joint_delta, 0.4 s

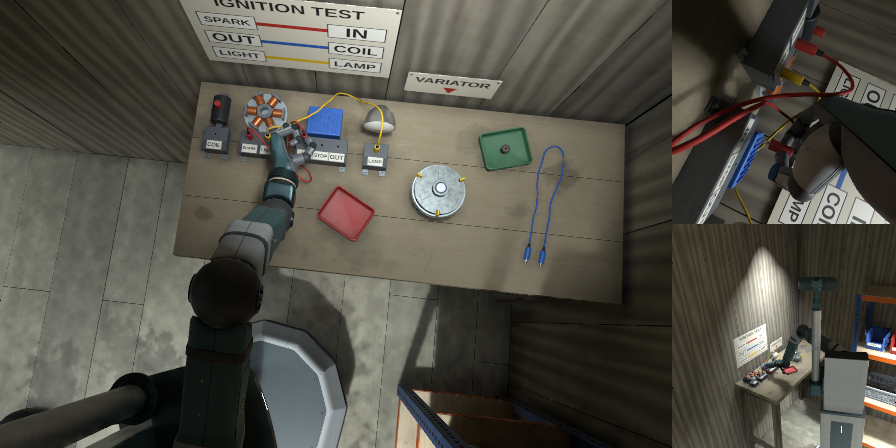R joints -67 61 97 -51 -75, 366 632 76, 82 43 -38, -46 89 2, 0, tips 18 36 105, 19 56 107, 6 45 62. Torso joints 684. Base. Camera 330 216 1222, 4 17 -98, 97 -25 -1

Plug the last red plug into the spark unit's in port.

R500504499499501500t501512494i502487493m500501500
